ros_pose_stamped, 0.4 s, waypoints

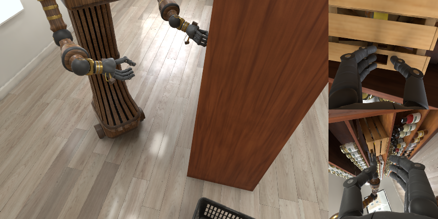R 524 -13 1045, 11 94 -33, -16 -31 -94, 29, tips 0 -24 145, 23 23 147, 0 22 147, -23 22 147. L 466 516 1011, 81 52 -27, -55 83 -7, 32, tips 0 26 146, 23 -24 146, 0 -23 147, -23 -22 146. Camera 1369 -328 1715, -58 35 -74, 51 86 0
right_pose: {position: {x: 0.5235, y: -0.0128, z: 1.0451}, orientation: {x: -0.810, y: 0.095, z: 0.002, w: 0.579}}
right_gripper: {position: 0.0286}
right_thumb: {thumb_x: 0.0000, thumb_y: -0.0243, thumb_z: 0.1449}
right_index: {index_x: 0.0230, index_y: 0.0227, index_z: 0.1468}
right_middle: {middle_x: 0.0000, middle_y: 0.0221, middle_z: 0.1469}
right_ring: {ring_x: -0.0230, ring_y: 0.0224, ring_z: 0.1466}
left_pose: {position: {x: 0.4659, y: 0.5161, z: 1.0106}, orientation: {x: -0.248, y: 0.756, z: 0.149, w: 0.587}}
left_gripper: {position: 0.0319}
left_thumb: {thumb_x: 0.0000, thumb_y: 0.0261, thumb_z: 0.1457}
left_index: {index_x: 0.0230, index_y: -0.0236, index_z: 0.1463}
left_middle: {middle_x: 0.0000, middle_y: -0.0235, middle_z: 0.1466}
left_ring: {ring_x: -0.0230, ring_y: -0.0217, ring_z: 0.1458}

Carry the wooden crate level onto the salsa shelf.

right_pose: {position: {x: 0.5248, y: -0.0126, z: 1.0443}, orientation: {x: -0.811, y: 0.091, z: 0.006, w: 0.578}}
right_gripper: {position: 0.0284}
right_thumb: {thumb_x: 0.0000, thumb_y: -0.0250, thumb_z: 0.1450}
right_index: {index_x: 0.0230, index_y: 0.0226, index_z: 0.1469}
right_middle: {middle_x: 0.0000, middle_y: 0.0222, middle_z: 0.1469}
right_ring: {ring_x: -0.0230, ring_y: 0.0225, ring_z: 0.1465}
left_pose: {position: {x: 0.4696, y: 0.5175, z: 1.0099}, orientation: {x: -0.246, y: 0.758, z: 0.147, w: 0.586}}
left_gripper: {position: 0.0306}
left_thumb: {thumb_x: 0.0000, thumb_y: 0.0241, thumb_z: 0.1447}
left_index: {index_x: 0.0230, index_y: -0.0232, index_z: 0.1464}
left_middle: {middle_x: 0.0000, middle_y: -0.0242, middle_z: 0.1458}
left_ring: {ring_x: -0.0230, ring_y: -0.0268, ring_z: 0.1475}
